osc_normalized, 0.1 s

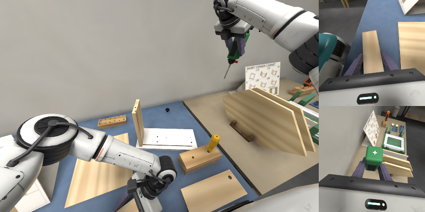R 581 -559 442, 12 -70 -70, -99 -17 0, 42. L 221 92 19, -19 68 -71, 96 27 0, 68. Base. Camera 152 -26 567, 73 -23 -64, -30 -95 0

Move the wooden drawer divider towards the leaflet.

[0.000, 0.000, 0.000, 0.000, 0.000, 0.000, 0.50, 0.000, 0.000, 0.000, 0.000, 0.000, 0.000, 0.09, 0.000, 0.000, 0.000]
